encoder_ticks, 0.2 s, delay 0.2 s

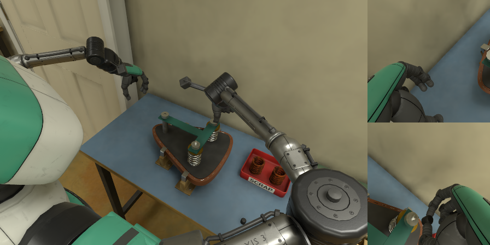R joints 116 45 -104 103 69 -62 58, 588 -123 1001, 4 1 -100, 99 12 4, 3, tips 18 33 106, 20 59 108, 6 44 63, -10 42 56, -22 42 51. L joints 101 62 -84 112 70 -68 41, 543 194 998, 0 0 -100, -97 23 0, 50, tips 15 -14 124, 24 -79 126, 7 -79 125, -10 -40 66, -22 -39 60. Torso joints 226. Base. Camera 37 -315 1514, 63 37 -69, 53 -85 2
3371,2561,868,3218,2838,1341,2708,3,18,33,106,20,59,108,6,44,63,-10,42,56,-22,42,51,3195,2753,1089,3327,2848,1278,2512,50,15,-14,124,24,-79,126,7,-79,125,-10,-40,66,-22,-39,60,226,0,0,2048

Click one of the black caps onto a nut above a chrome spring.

3372,2531,856,3195,2838,1360,2710,0,19,43,102,20,49,102,6,45,63,-10,44,55,-22,42,51,3194,2753,1089,3327,2848,1279,2512,50,15,-14,124,24,-79,125,7,-79,125,-10,-40,65,-21,-39,60,226,0,0,2048
